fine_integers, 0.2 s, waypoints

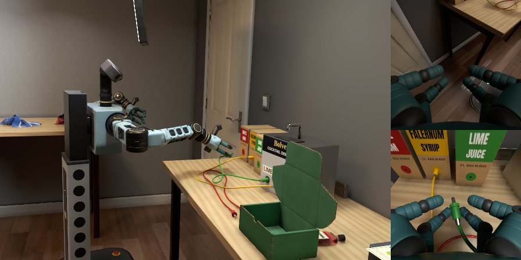R 545 -447 109, 87 -8 -49, -10 -100 0, 32, tips 19 -25 109, 19 24 109, -19 13 132, -19 -14 131. L 351 284 153, 50 -65 -57, -79 -61 0, 34, tips 19 25 110, 19 -25 109, -19 -21 131, -19 21 131. Base. Camera -413 -1977 546, 44 88 -18, 90 -44 4
54536,-44739,10939,26681,-1320,15618,3243,1857,-2450,10922,1857,2413,10919,-1857,1290,13242,-1857,-1422,13090,35143,28350,15311,22196,-10866,11576,3352,1857,2495,10963,1857,-2477,10899,-1857,-2139,13076,-1857,2072,13097,0,0,0

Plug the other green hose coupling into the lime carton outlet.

54490,-44958,10858,26699,-1343,15625,3234,1857,-2416,10891,1857,2495,10872,-1857,-70,12744,-1857,-128,12587,35100,28120,15393,22212,-10871,11583,3325,1857,2502,10968,1857,-2503,10906,-1857,-2208,13042,-1857,2125,13038,-42,-70,1
